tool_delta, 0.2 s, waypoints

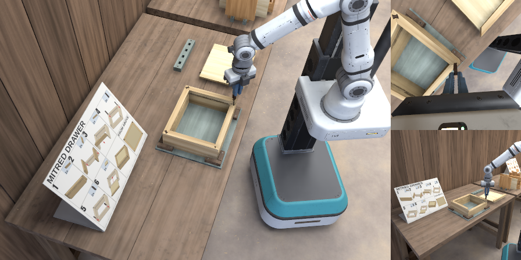R 195 1152 1022, 0 100 -1, 89 0 45, 8. Base. Camera 1303, 2 81 59, 100 -3 0

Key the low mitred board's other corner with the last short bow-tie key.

R498500508500500500492 B500500500
